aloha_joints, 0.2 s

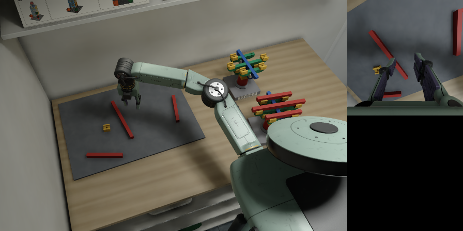R joints -3 108 -96 60 -77 94 86, 783 344 132, 9 -4 -100, -40 -92 1, 44. Torso joints 611. Base. Camera -94 456 1250, 55 -20 -81, -32 -95 1
[-0.052, 1.888, -1.672, 1.043, -1.344, 1.645, 1.496, 0.37, 0.611, 0.000, 0.000, 0.000]

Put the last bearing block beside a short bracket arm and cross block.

[-0.197, 1.847, -1.699, 0.913, -1.378, 1.626, 1.405, 0.37, 0.611, 0.000, 0.000, 0.000]
